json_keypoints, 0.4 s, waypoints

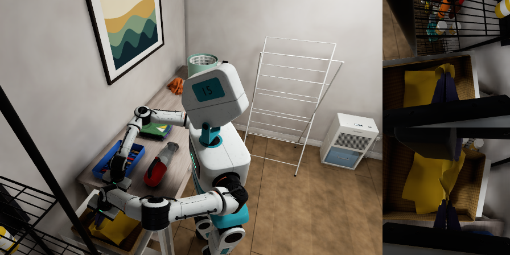R 546 -47 101, 25 1 -97, 83 -52 21, 3. L 618 67 106, 40 -10 -91, 78 -49 40, 3. Base. Camera 312 702 1111, -17 -76 -62, -98 22 0
{"right": {"points": [515.0, -48.9, 217.0, 535.9, -41.1, 98.5, 555.3, -53.3, 103.4]}, "left": {"points": [569.6, 79.3, 215.3, 626.4, 61.2, 110.6, 608.8, 72.3, 101.6]}, "base": [0.0, 0.0, 0.000]}

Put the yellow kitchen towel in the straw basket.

{"right": {"points": [502.7, -33.2, 196.9, 512.9, -24.5, 77.2, 529.7, -35.1, 79.6]}, "left": {"points": [545.7, 100.0, 191.1, 601.8, 77.8, 86.9, 586.4, 87.4, 78.5]}, "base": [-0.1, 0.1, 0.000]}
